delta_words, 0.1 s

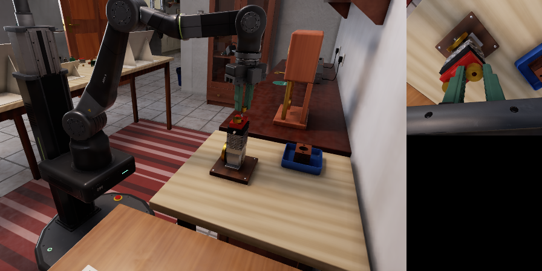R 122 245 692, 0 100 0, 86 0 51, 23. Base. Camera 448, 1 45 89, 100 -2 0

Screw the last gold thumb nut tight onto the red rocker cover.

R down 3 near 1 close 6
